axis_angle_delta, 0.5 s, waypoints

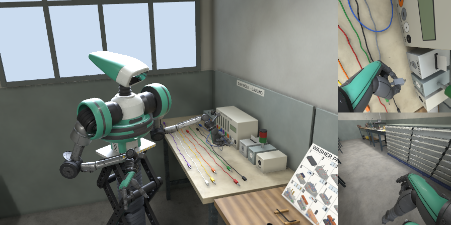R 277 -196 91, 60 0 -80, -1 -100 -1, 72, tips 15 -12 123, 15 106 124, 6 43 74, -10 40 66, -22 39 60. L 263 585 98, 94 -5 -34, 31 -31 90, 5, tips 16 -32 124, 18 -59 126, 7 -45 63, -10 -43 56, -22 -41 51. Base. Camera 1170 -859 850, -67 68 -30, 72 69 -5

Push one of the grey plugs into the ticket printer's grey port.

right position: 0.0 0.0 0.0; gripper: 7.1; thumb: 0.0 0.0 0.0; index: 0.0 0.0 0.0; middle: 0.0 0.0 0.0; ring: 0.0 0.0 0.0; little: 0.0 0.0 0.0
left position: 0.7 1.8 -1.0; rotation: -0.58 -0.68 0.45 21.9; gripper: 0.0; thumb: 0.0 -1.8 -0.6; index: 0.2 1.8 -0.7; middle: 0.0 0.1 0.0; ring: 0.0 0.0 0.0; little: 0.0 0.0 0.0
base: 0.0 0.0 0.0
